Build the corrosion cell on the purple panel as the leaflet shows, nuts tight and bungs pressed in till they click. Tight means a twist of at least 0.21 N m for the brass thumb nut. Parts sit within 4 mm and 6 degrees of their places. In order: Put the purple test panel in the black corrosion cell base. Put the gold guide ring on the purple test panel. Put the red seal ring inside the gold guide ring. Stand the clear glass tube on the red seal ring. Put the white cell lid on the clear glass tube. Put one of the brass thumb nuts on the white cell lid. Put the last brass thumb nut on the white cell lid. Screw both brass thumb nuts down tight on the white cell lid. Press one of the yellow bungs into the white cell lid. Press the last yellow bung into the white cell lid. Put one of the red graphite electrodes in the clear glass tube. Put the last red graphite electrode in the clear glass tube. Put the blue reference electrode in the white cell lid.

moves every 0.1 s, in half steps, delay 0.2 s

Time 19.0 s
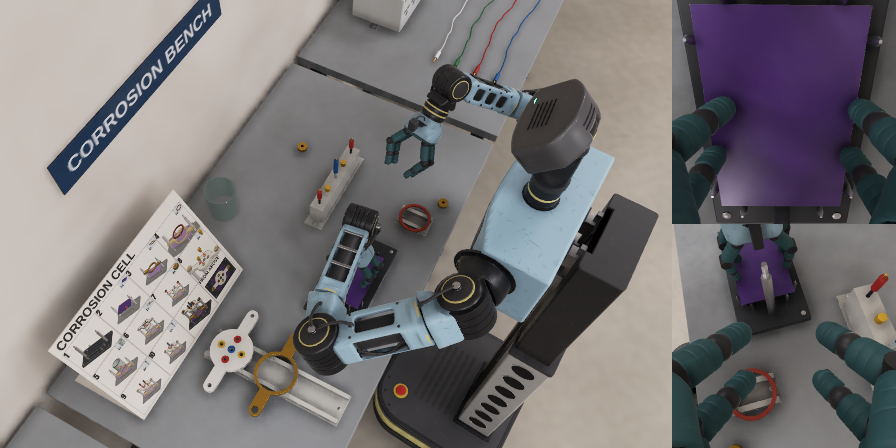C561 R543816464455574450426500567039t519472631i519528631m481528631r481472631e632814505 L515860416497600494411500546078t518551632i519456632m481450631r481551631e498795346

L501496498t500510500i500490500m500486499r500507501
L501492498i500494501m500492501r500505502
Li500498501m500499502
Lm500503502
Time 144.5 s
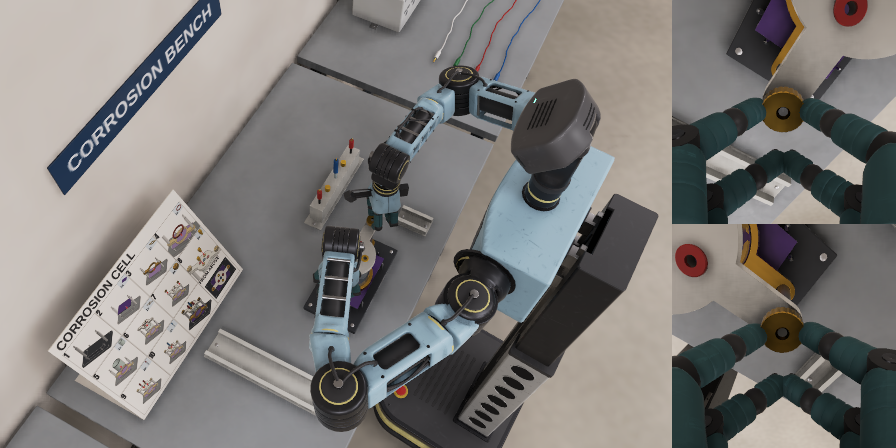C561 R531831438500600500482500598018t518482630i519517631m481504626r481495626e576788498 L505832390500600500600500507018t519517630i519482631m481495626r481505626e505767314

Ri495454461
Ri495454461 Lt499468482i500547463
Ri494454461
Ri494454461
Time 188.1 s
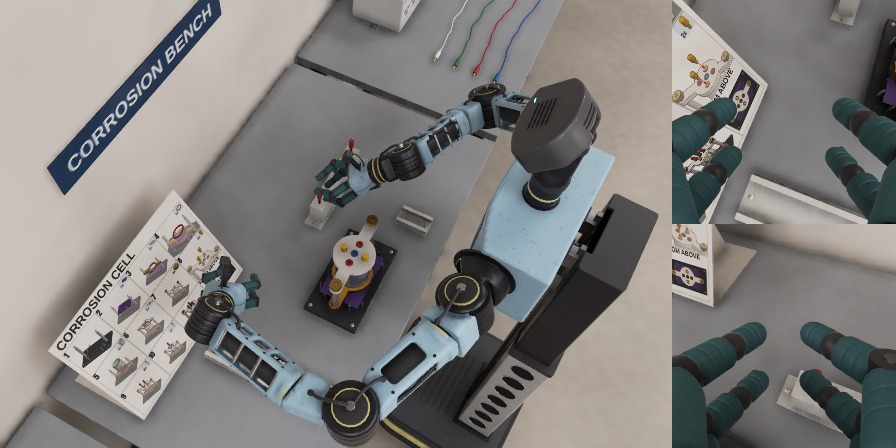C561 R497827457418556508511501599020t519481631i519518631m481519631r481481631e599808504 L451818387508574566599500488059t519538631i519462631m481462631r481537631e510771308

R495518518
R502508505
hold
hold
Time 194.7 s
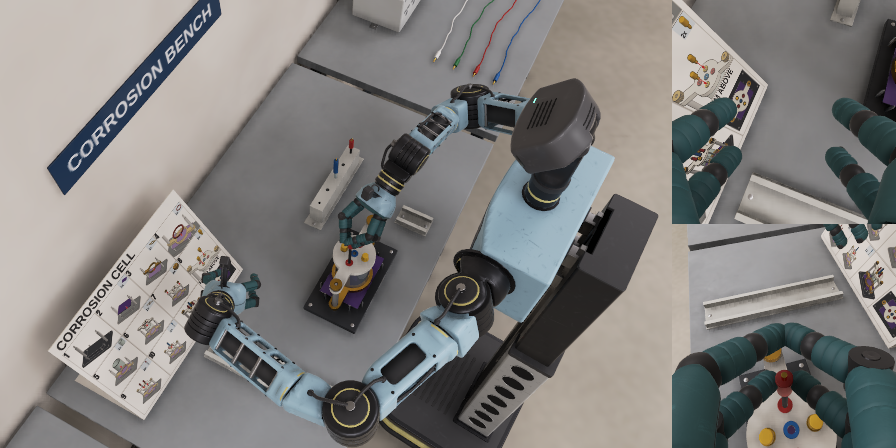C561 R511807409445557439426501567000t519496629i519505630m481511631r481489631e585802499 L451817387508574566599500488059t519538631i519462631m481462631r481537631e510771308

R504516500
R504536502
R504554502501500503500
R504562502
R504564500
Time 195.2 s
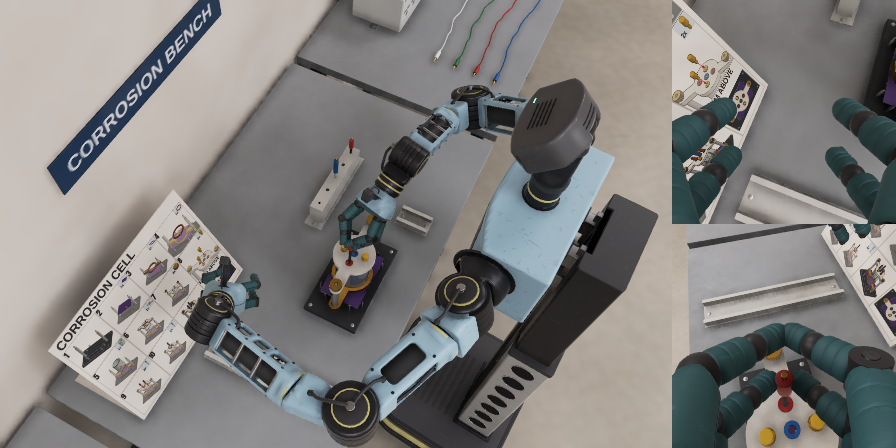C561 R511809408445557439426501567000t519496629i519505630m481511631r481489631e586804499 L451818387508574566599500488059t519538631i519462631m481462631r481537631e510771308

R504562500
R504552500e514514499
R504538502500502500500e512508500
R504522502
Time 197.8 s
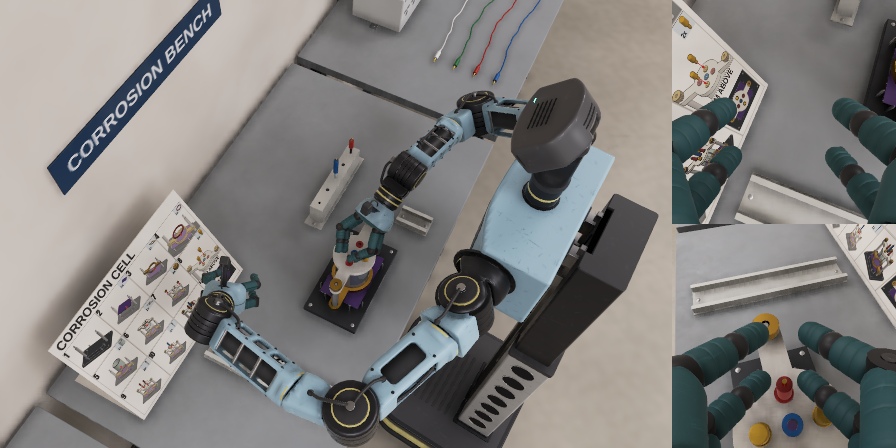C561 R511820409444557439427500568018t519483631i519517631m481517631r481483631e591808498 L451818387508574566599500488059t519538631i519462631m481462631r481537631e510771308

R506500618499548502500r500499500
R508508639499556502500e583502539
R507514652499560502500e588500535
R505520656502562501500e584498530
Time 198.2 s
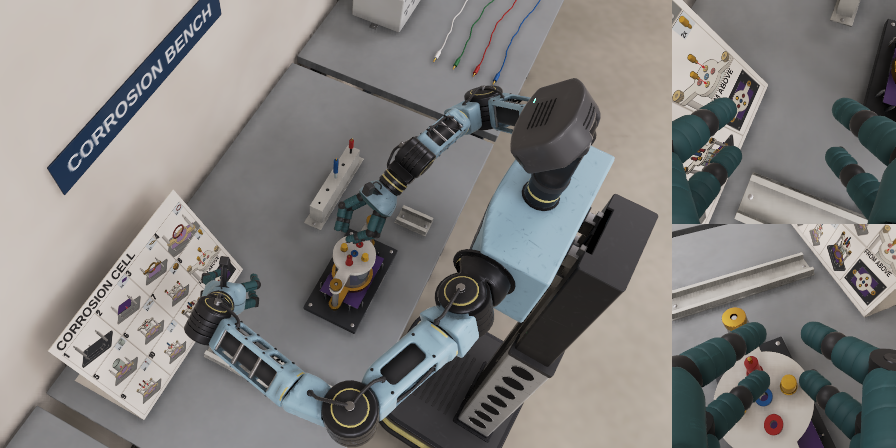C561 R511817422435557450439500579021t519481631i519519631m481518631r481482631e598808503 L450818387508574567599500488059t519538631i519462631m481462631r481537631e510771308

R505524656502564501500e580498521
R507526657502566501500e572498514
R507526657500566500500e563498510
R509528658502566501500e553500507
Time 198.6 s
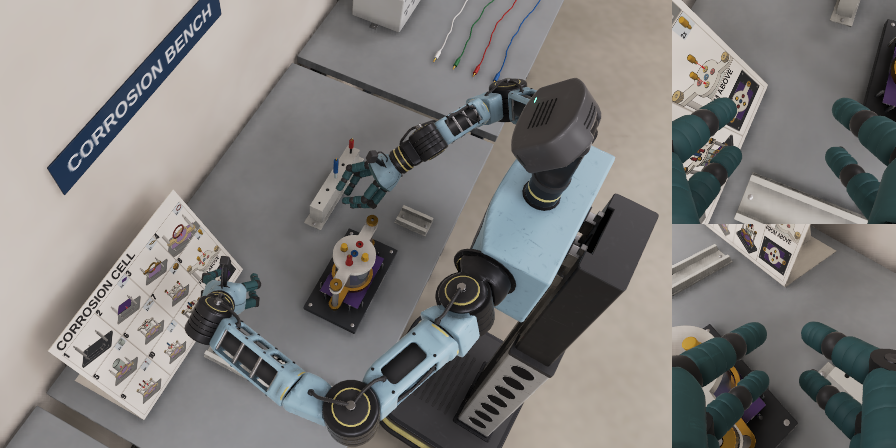C561 R512820448421556475470500595021t519482631i519519631m481518631r481482631e613807509 L451817387508574567599500488059t519538631i519462631m481462631r481537631e510771308

R509530658502564501500e543502501
R508532655502564501500e533504498
R510532644502560501500e521506495
R509530628502554501500e512506495
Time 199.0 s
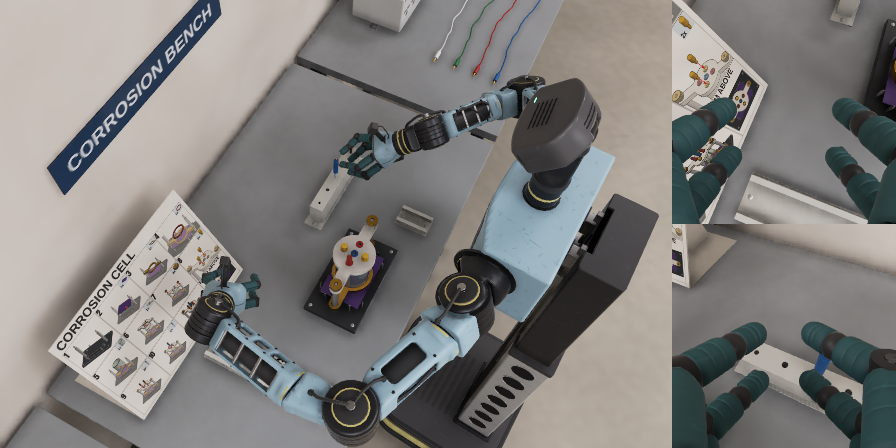C561 R512824476417556506507500600021t519482631i519519631m481518631r481482631e623807510 L451817387508574566599500488059t519538631i519462631m481462631r481537631e510771308

R510526599502542501500
R507520570502532501500
R506514540
R504508518
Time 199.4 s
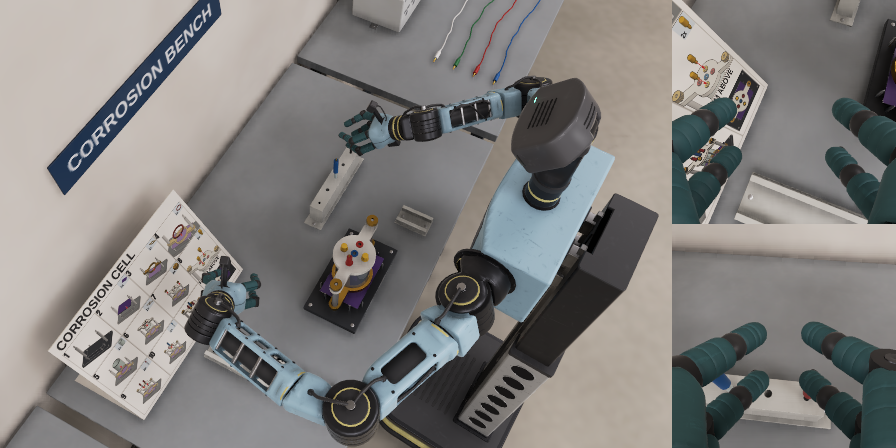C561 R513829499423556531538500593021t519482631i519519631m481518631r481482631e626807510 L451817387508574566599500488059t519538631i519462631m481462631r481537631e510771308

hold
hold
hold
R503516499498502499500
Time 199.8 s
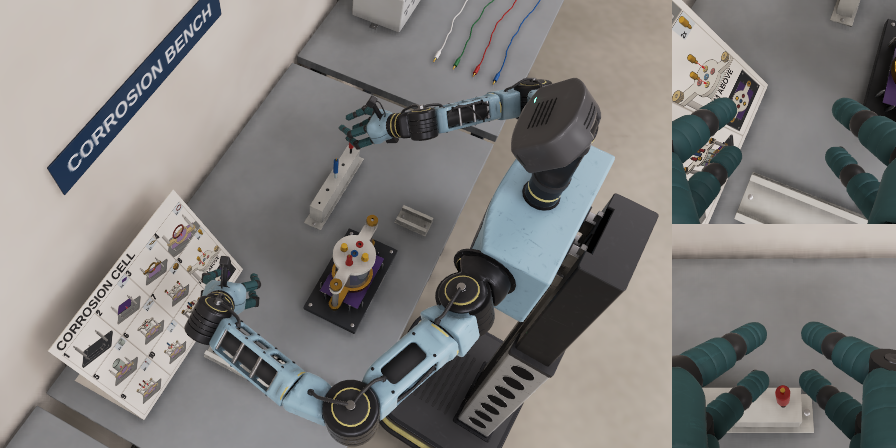C561 R514831504426556538545500589021t519482631i519519631m481518631r481482631e626808509 L451817387508574566599500488059t519538631i519462631m481462631r481537631e510771308

R504534497
R504546497
R504546497t500505500i500495500m500496500r500505500
R503532499
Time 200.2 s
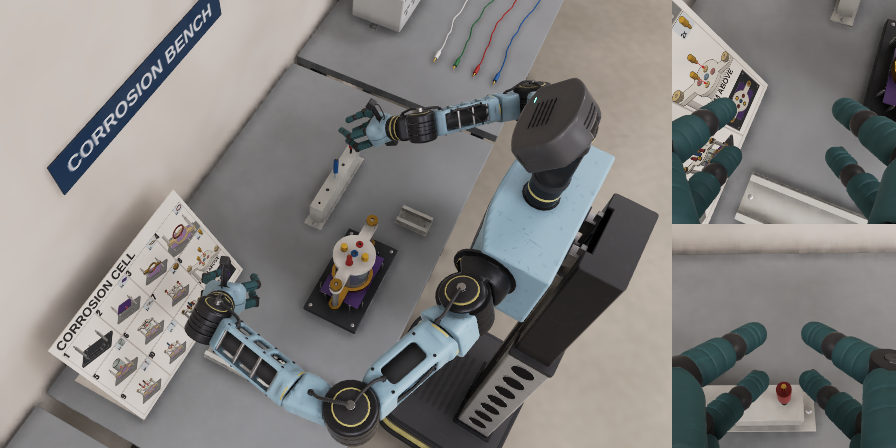C561 R514835503426556538546500589021t519482631i519519631m481518631r481482631e626809509 L451817387508574566599500488059t519538631i519462631m481462631r481537631e510771308

R503518499t500505500i500495500m500496500
Rt500505500i500495500m500496500r500505500
Rt500505500i500495500m500496500r500505500
Rt500505500i500495500m500495500r500505500
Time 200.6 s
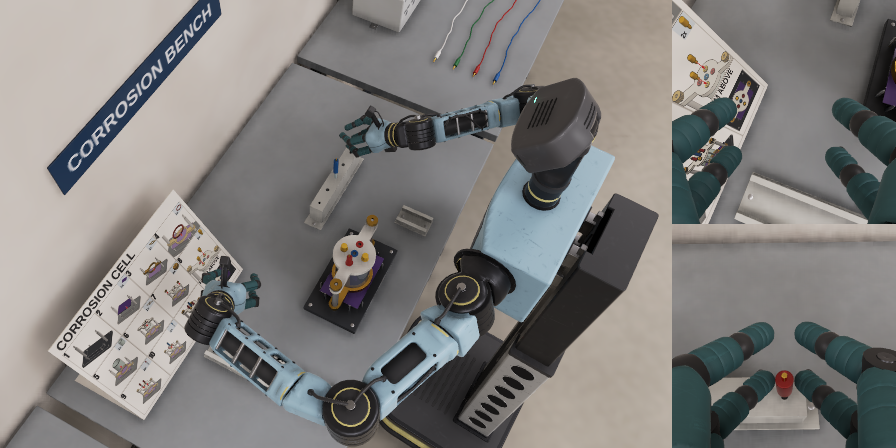C561 R514840503426556538546500589011t519487631i519514631m481515631r481486631e627811507 L451817387508574566599500488059t519538631i519462631m481462631r481537631e510771308

Rt500505500i500495500m500501500r500499500
Rt500505500i500495500
Ri500495500
Rt500505497i500491496m500488496r500512496
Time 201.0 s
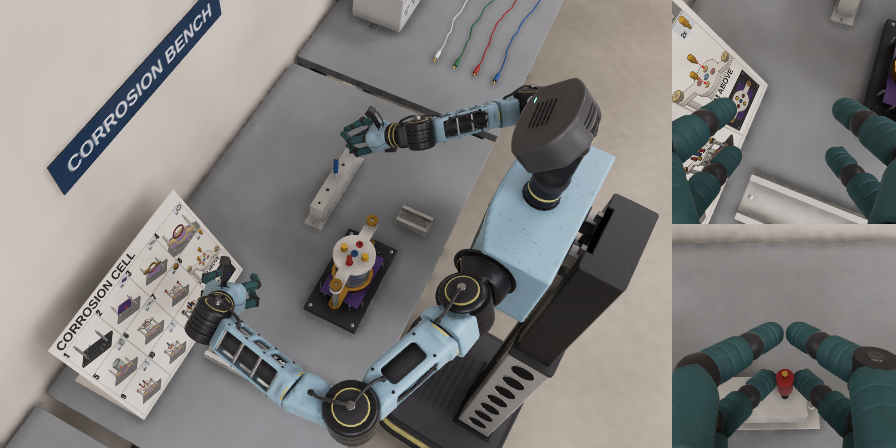C561 R514840503426556538546500589001t519492631i519509631m481514632r481487632e627811507 L451817387508574566599500488059t519538631i519462631m481462631r481537631e510771308

Rt500514492i500478487m500474488r500527488
Rt500522485i500467475m500463477r500537476
Rt500524484i500465472m500461473r500539472
hold
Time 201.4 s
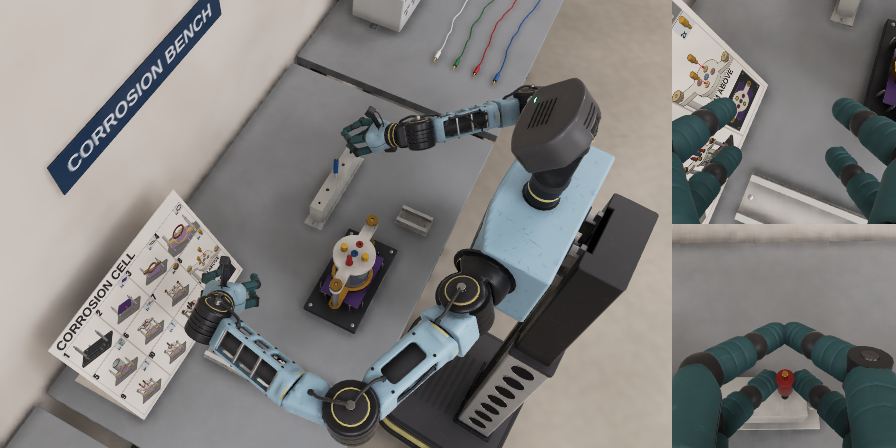C561 R514840503426556538546500589000t519495630i519506631m481512631r481489631e627811507 L451817387508574566599500488059t519538631i519462631m481462631r481537631e510771308

Ri500466473
R503488499
R504470500e494488511
R504448502e491482516
R504434502e489478517
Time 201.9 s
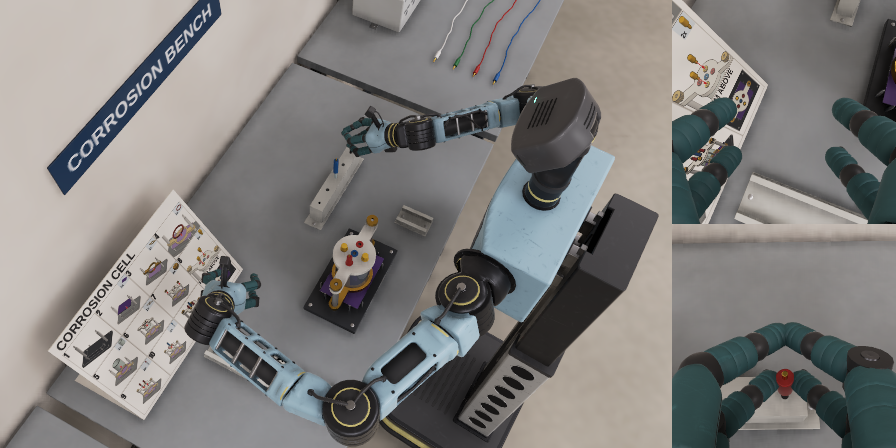C561 R514840503426556538546500589000t519496630i519505630m481512631r481490631e627811507 L451817387508574566599500488059t519538631i519462631m481462631r481537631e510771308

R502428501e487480516
R501428498500498500500
R501434487500492500500
R500442466500480500500
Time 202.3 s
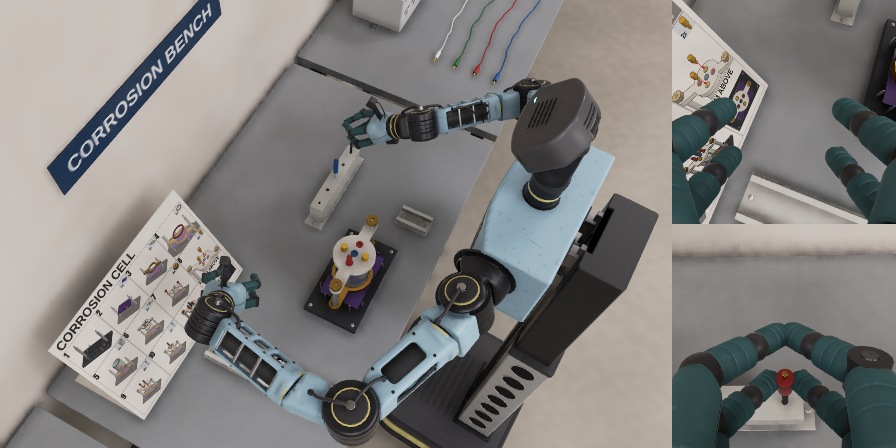C561 R514830503426556538546500589000t519496630i519505630m481512631r481490631e626808510 L451817387508574566599500488059t519538631i519462631m481462631r481537631e510771308

R500448443500464500500
R497450418500450500500
R498450401500440500500e497470519
R497452389499434502500
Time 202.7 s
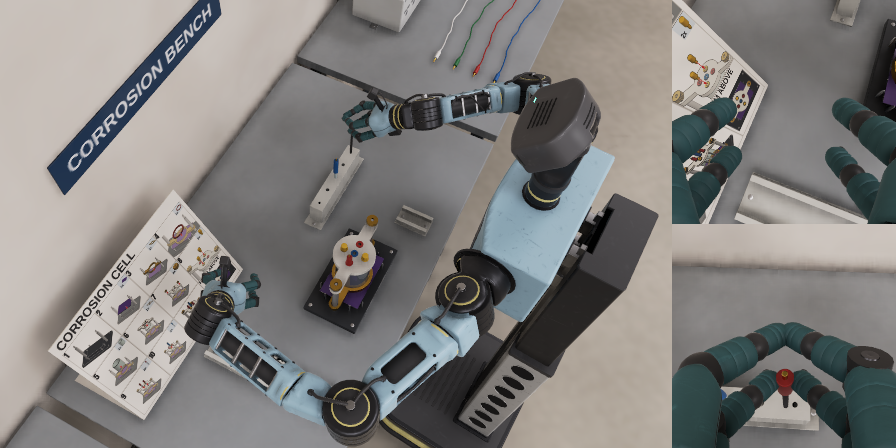C561 R513820498423556530537500593000t519496630i519505630m481512631r481490631e624805512 L451817387508574566599500488059t519538631i519462631m481462631r481537631e510771308

R500456384499430502500
R501458382499428502500
R501460382500428500500
R502462380498428499500
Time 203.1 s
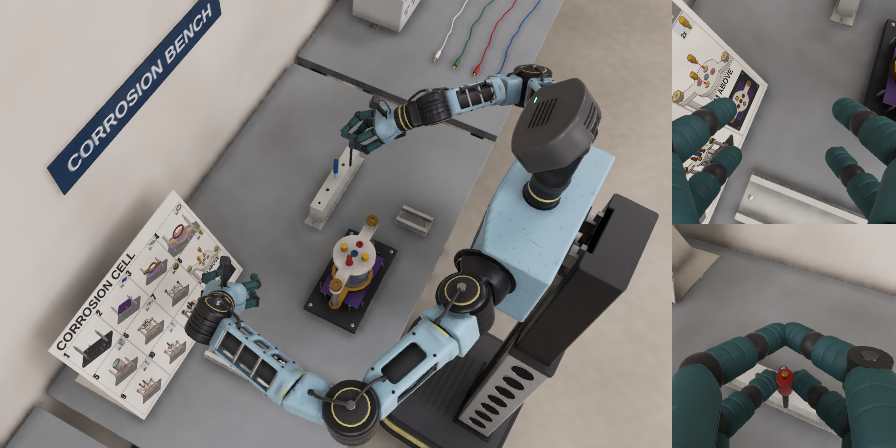C561 R512812480417556501501500600000t519496630i519505630m481512631r481490631e623801514 L451817387508574566599500488059t519538631i519462631m481462631r481537631e510771308

R505464379498428499500
R505466379497428501500
R507470379497428501500
R508472377497428501500
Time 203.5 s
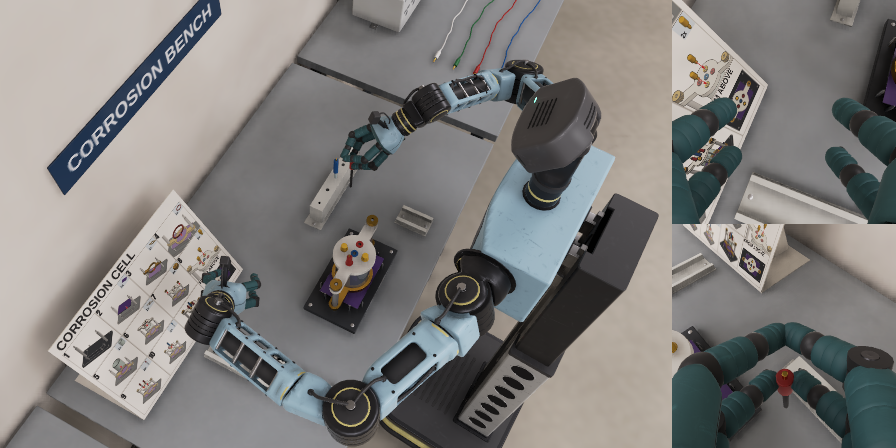C561 R513805459424557468461499592000t519496630i519505630m481512631r481490631e616798515 L451817387508574566599500488059t519538631i519462631m481462631r481537631e510771308

R511476380500432500500
R512482388499436502500
R511492406500446500500
R509502430497460501500
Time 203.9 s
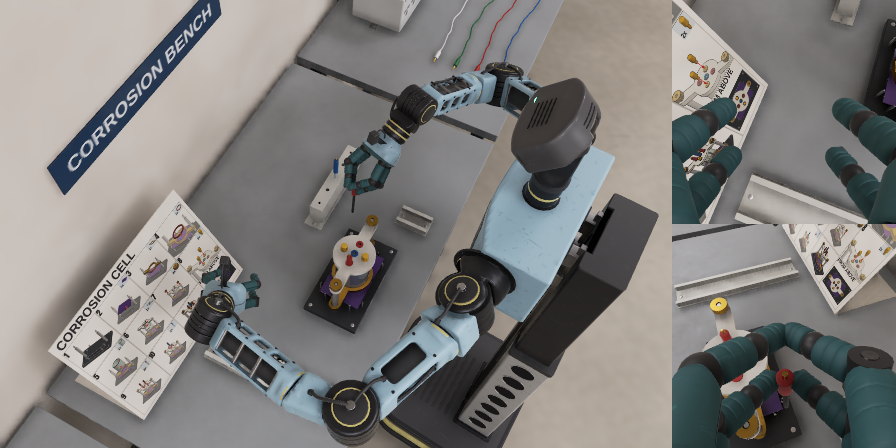C561 R514801437443557440427500569000t519496630i519505630m481512631r481490631e603798512 L451817387508574566599500488059t519538631i519462631m481462631r481537631e510771308

R508506456498474499500
R507506479
hold
hold
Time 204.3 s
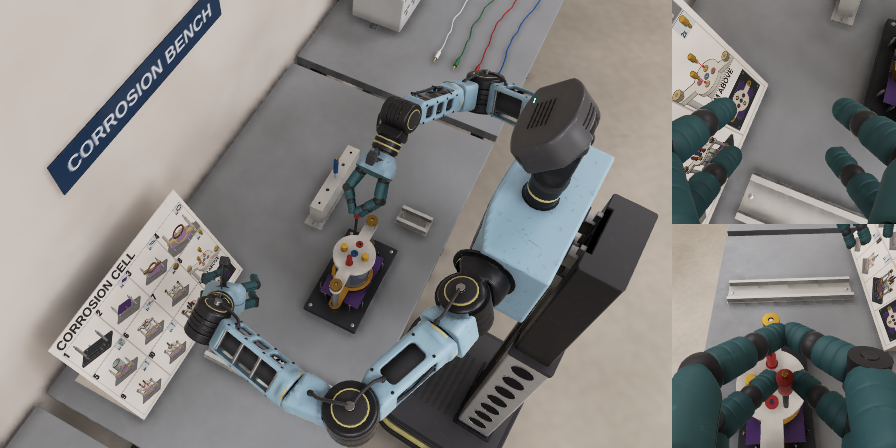C561 R515800423461556427412500547000t519496630i519505630m481512631r481490631e593799507 L450818387508574566599500488059t519538631i519462631m481462631r481537631e510771308

hold
hold
R505502498
R509502496
R512504495e503496504
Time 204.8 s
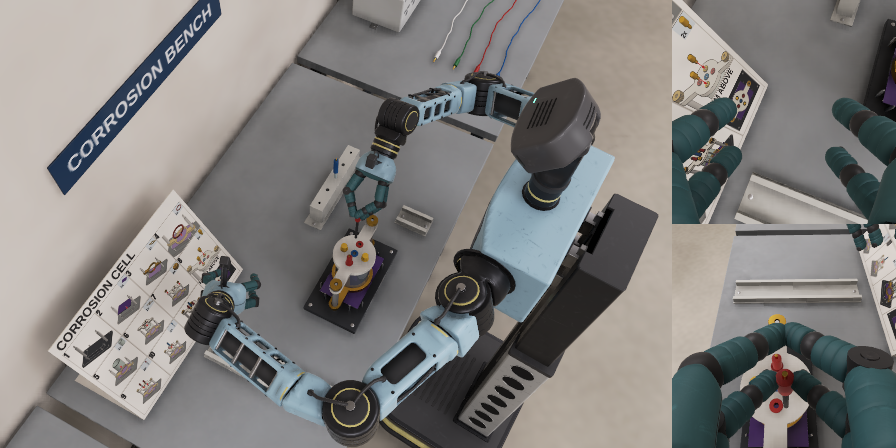C561 R516801422463556426411501545000t519496630i519505630m481512631r481490631e592799506 L451817387508574566599500488059t519538631i519462631m481462631r481537631e510771308

R513504493
R513506493
R511506492
R509508496
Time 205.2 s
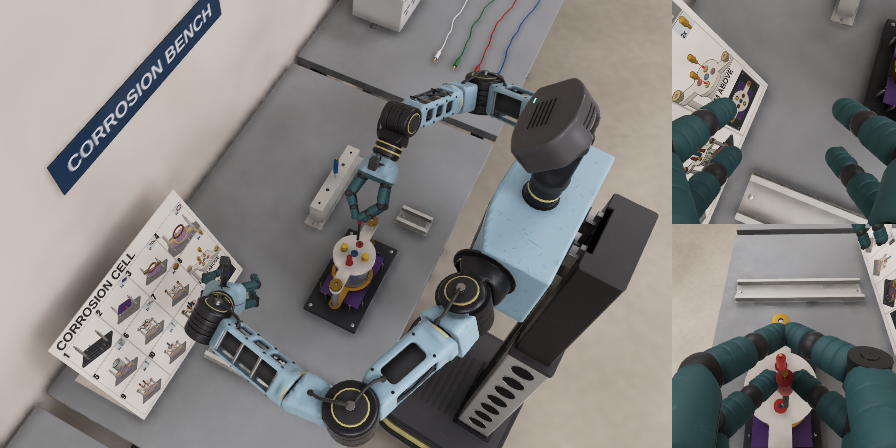C561 R517802421463556426411500545000t519496630i519505630m481512631r481490631e593799507 L451817387508574566599500488059t519538631i519462631m481462631r481537631e510771308

R506510497
R505512498
R504512500
R504512502
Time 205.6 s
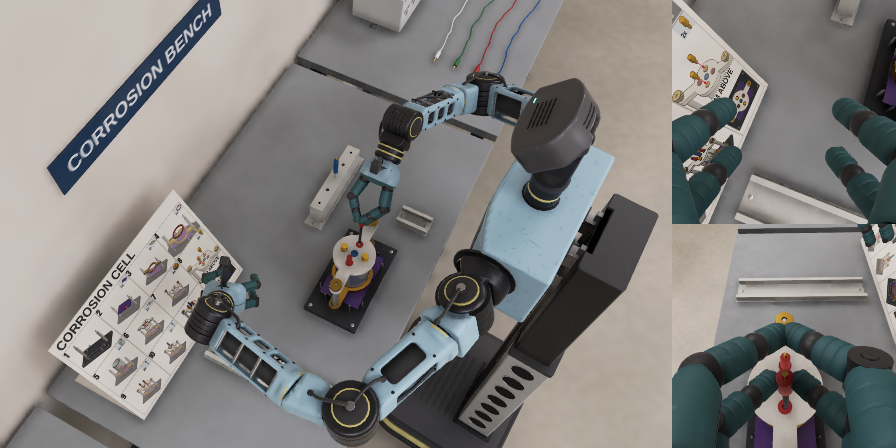C561 R518803420463556426411500545000t519496630i519505630m481512631r481490631e594800507 L451817387508574566599500488059t519538631i519462631m481462631r481537631e510771308

R504512502
R502512501
R503512499
hold
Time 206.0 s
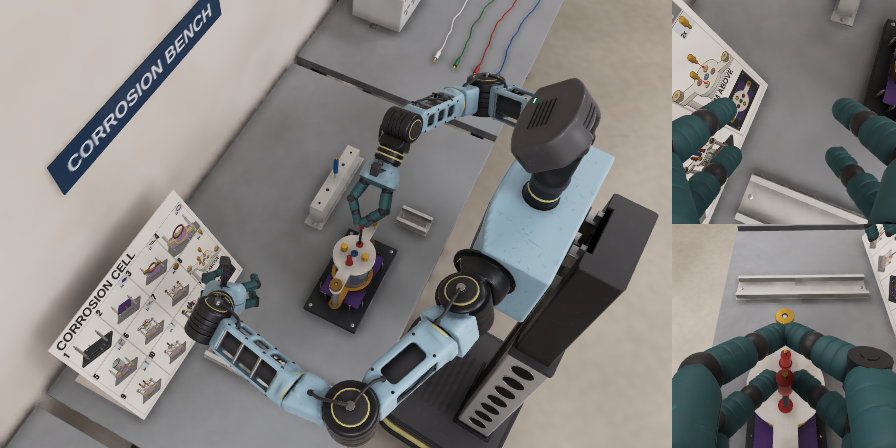C561 R518805421463556426411501545000t519496630i519505630m481512631r481490631e594801506 L451817387508574566599500488059t519538631i519462631m481462631r481537631e510771308

hold
R504500502
hold
hold
hold
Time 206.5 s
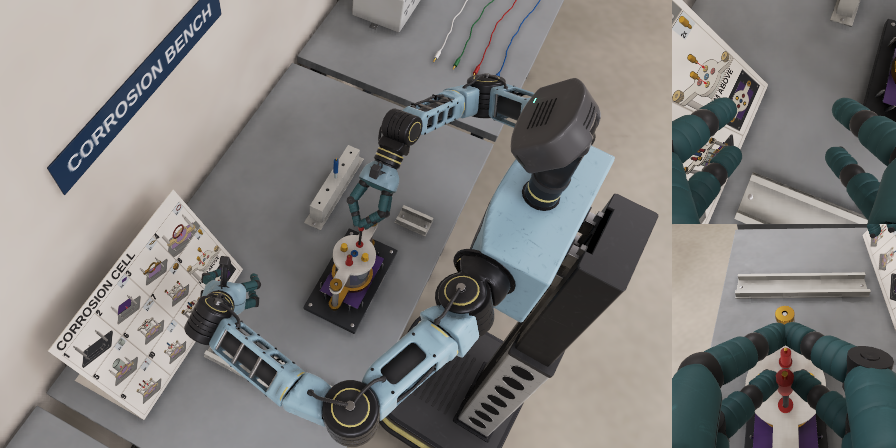C561 R518807420463556426411501545000t519496630i519505630m481512631r481490631e595801506 L451817387508574566599500488059t519538631i519462631m481462631r481537631e510771308

hold
R504516500
R504534500
R504552500
R504560502
R504564502
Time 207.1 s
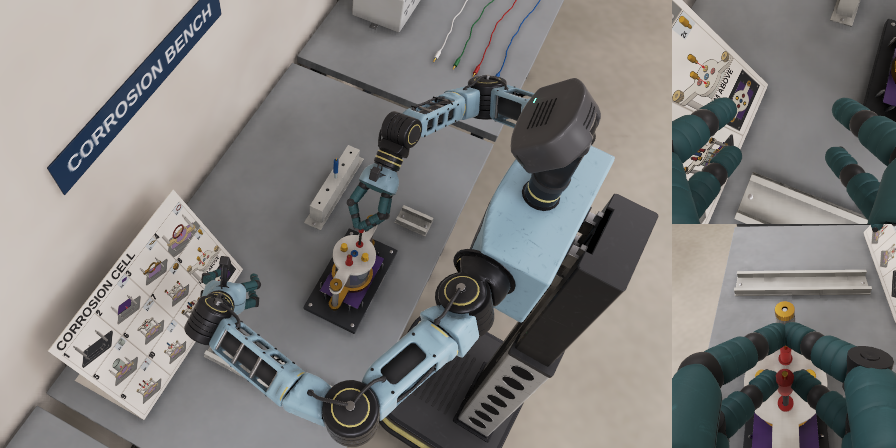C561 R518810420463556426411501545000t519496630i519505630m481512631r481490631e596802506 L451818387508574566599500488059t519538631i519462631m481462631r481537631e510771308

R504562502
R504552500
R504538500
R503522499500502500500
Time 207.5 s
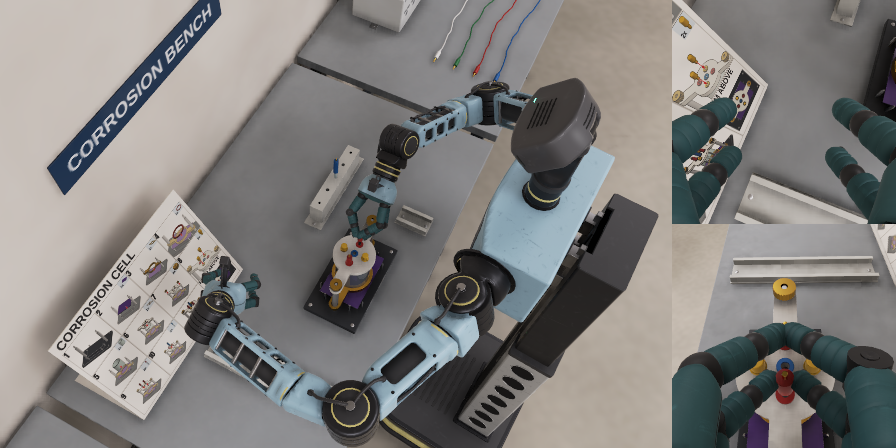C561 R518821421463556426411501545000t519496630i519505630m481512631r481490631e599806505 L451817387508574566599500488059t519538631i519462631m481462631r481537631e510771308

hold
hold
hold
hold
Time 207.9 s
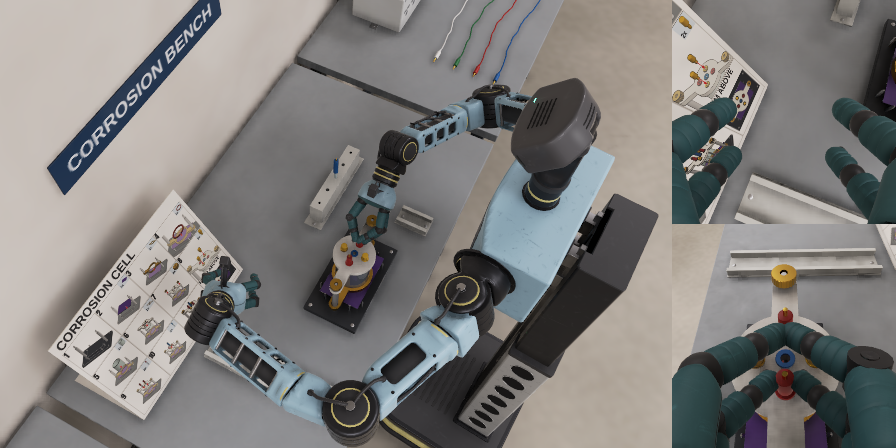C561 R518825420462556426411501546000t519496630i519505630m481512631r481490631e601808504 L451817387508574566599500488059t519538631i519462631m481462631r481537631e510771308

Rt500520487i500469477m500465477r500535476
Rt500507494i500484489m500479489r500521488
Rt500492500i500504499m500498498r500501498
Rt500487502i500512501m500505500r500494500
Rm500506500r500493500
Rm500506501r500494500
Rm500503500r500497500
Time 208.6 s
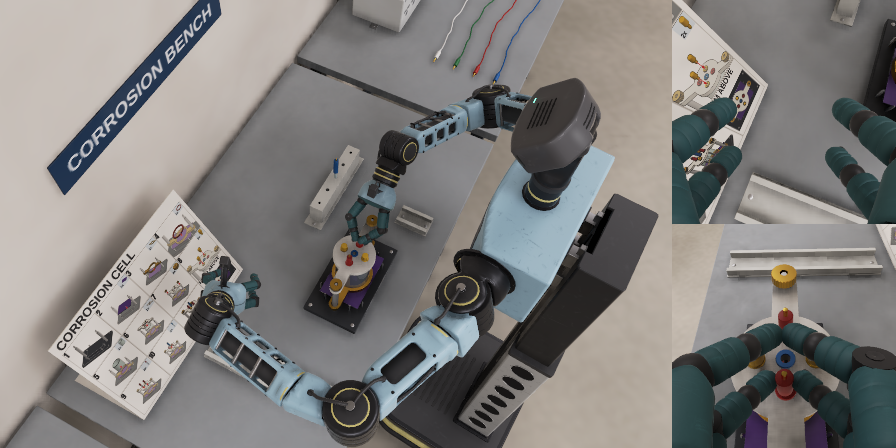C561 R518825420462556426411501546002t519490629i519508629m481513631r481487631e601808504 L451817387508574566599500488059t519538631i519462631m481462631r481537631e510771308

Rm500501500
Rm500499500r500501500
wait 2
R504478502
R503458504
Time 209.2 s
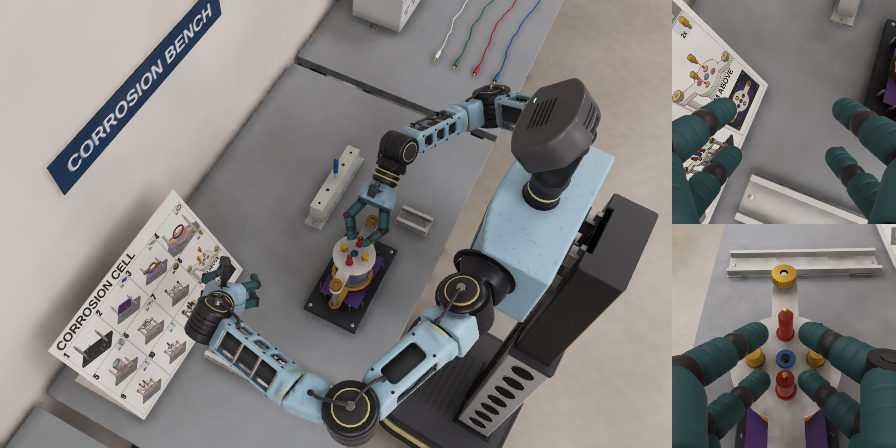C561 R518825420462556426411501546018t519483631i519517631m481517631r481483631e601808504 L451817387508574566599500488059t519538631i519462631m481462631r481537631e510771308

R501448510500506500500
R497452521500514500500t500499500i500501500m500501500r500499500
R495468547500530500500
R489482574500544500500
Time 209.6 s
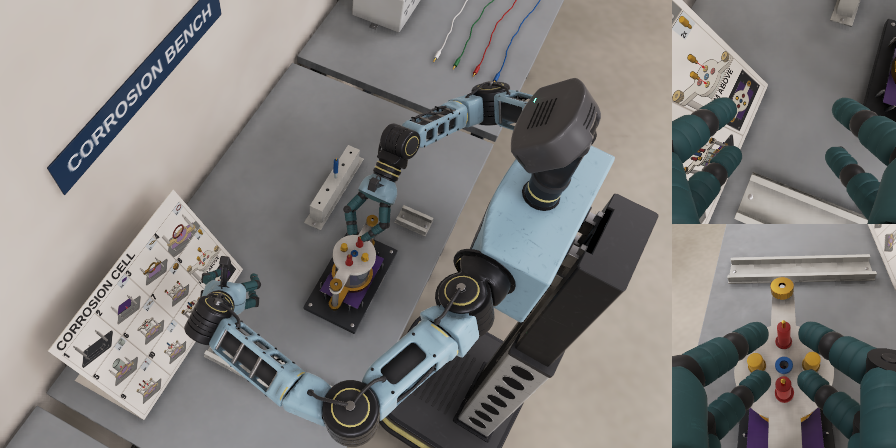C561 R518819421461556427412501548018t519483631i519517631m481517631r481483631e600807505 L451818387508574566599500488059t519538631i519462631m481462631r481537631e510771308

R485494594499558502500i500501500m500501500
R481502606499566502500
R480508610501570503500
R479512612502572501500
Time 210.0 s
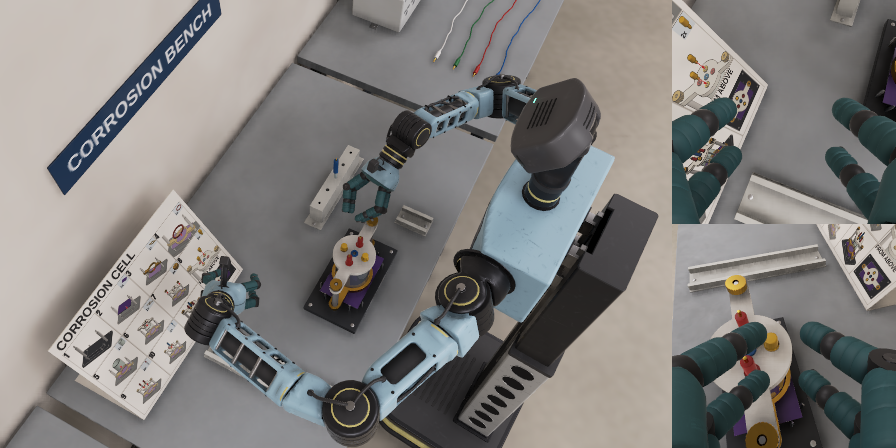C561 R515816434443556440428501569020t519482631i519518631m481518631r481482631e606805509 L451817387508574567599500488059t519538631i519462631m481462631r481537631e510771308

R477516613502574501500
R477520613502574501500e527518492
R476520615502574501500
R477522613502574501500
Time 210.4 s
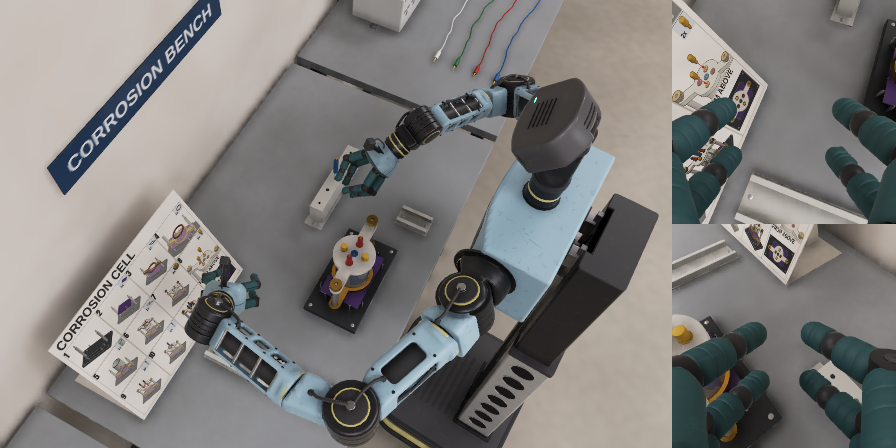C561 R510818454424557468462501592021t519482631i519519631m481519631r481482631e615806510 L451817387508574566599500488059t519538631i519462631m481462631r481537631e510771308

R477522608501572503500
R480524599501566503500
R484524578502554501500
R490522556502540501500
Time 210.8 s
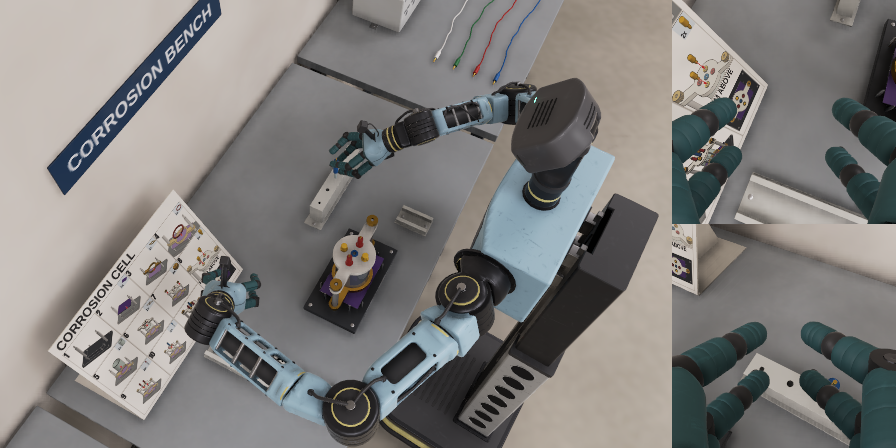C561 R506822473417556502503501600021t519482631i519519631m481519631r481482631e617810508 L451817387508574566599500488059t519538631i519462631m481462631r481537631e510771308

R496514532
hold
hold
hold
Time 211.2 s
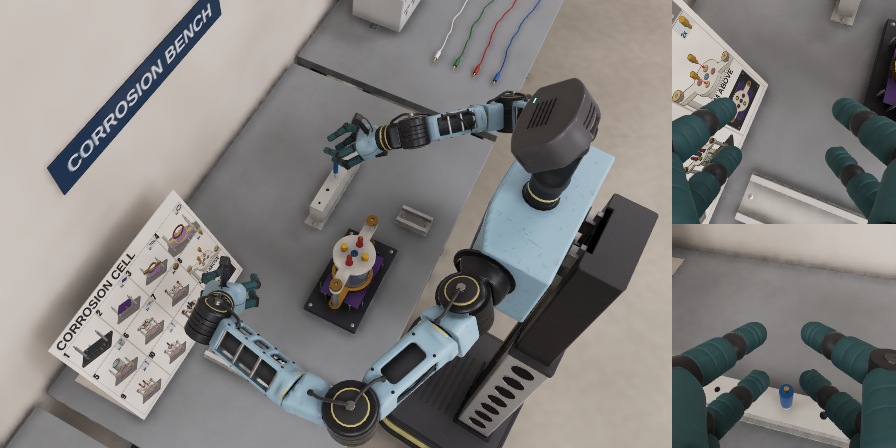C561 R503825483419556520524500597021t519482631i519519631m481519631r481482631e615814504 L450818387508574566599500488059t519538631i519462631m481462631r481537631e510771308

R502500501
hold
R502506501e496496503
R503516499500502500500
R504526500
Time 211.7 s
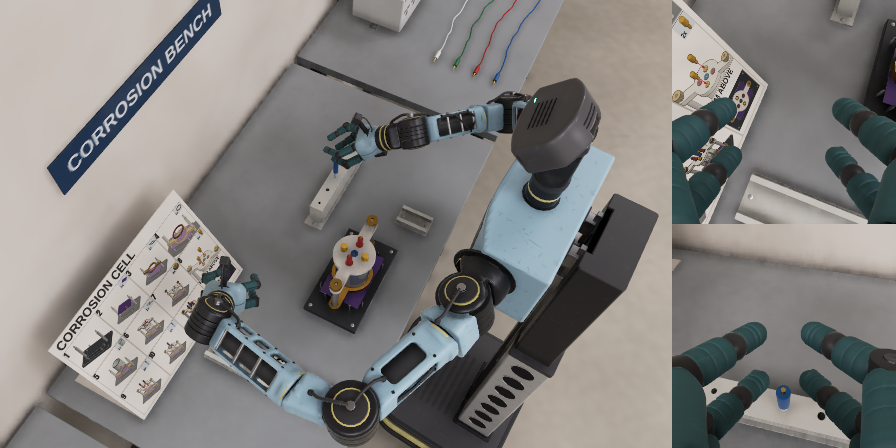C561 R503825483419556520525500597021t519482631i519519631m481519631r481482631e615814503 L451817387508574566599500488059t519538631i519462631m481462631r481537631e510771308

R504534500
R504536500
R503534499
R503526499t500506500i500495500m500495500r500505500
